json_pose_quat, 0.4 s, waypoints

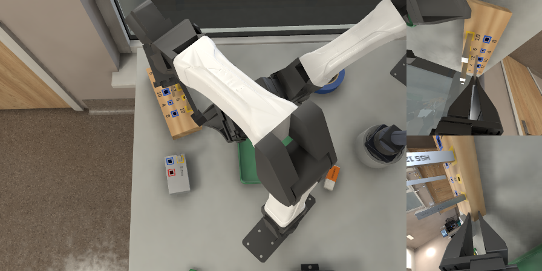R 362 250 35, 35 74 -58, -25 -52 -81, 17. L 453 254 123, 42 -16 -89, 41 91 3, 5. Camera 161 441 812, 21 -20 -96, -72 -69 -1
{"right": {"position": [0.362, 0.250, 0.035], "rotation": [0.447, -0.867, 0.196, -0.100], "gripper": 0.017}, "left": {"position": [0.453, 0.254, 0.123], "rotation": [0.227, 0.210, 0.950, -0.035], "gripper": 0.005}}

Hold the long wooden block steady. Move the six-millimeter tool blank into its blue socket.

{"right": {"position": [0.362, 0.249, 0.035], "rotation": [0.447, -0.867, 0.196, -0.101], "gripper": 0.016}, "left": {"position": [0.547, 0.244, 0.132], "rotation": [0.208, 0.227, 0.951, 0.029], "gripper": 0.000}}
